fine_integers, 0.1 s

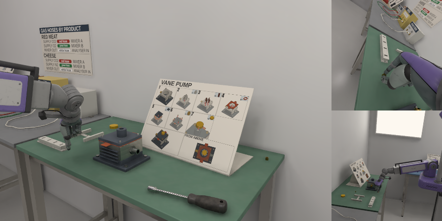R 554 264 869, 0 0 -100, 32 95 0, 0, tips 16 41 122, 16 61 122, 7 34 78, -8 29 64, -17 31 57. Base. Camera 190 -653 1235, 66 71 -25, 73 -69 -1
55434,26386,86869,-5173,-30986,61,0,1565,4069,12191,1589,6125,12192,673,3443,7793,-814,2867,6444,-1711,3103,5693,0,0,0

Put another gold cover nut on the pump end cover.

55533,26268,91976,-2726,-31295,79,0,1591,4964,11819,1705,5367,12006,673,3343,7393,-863,2903,6294,-1660,3078,5804,0,-13,1
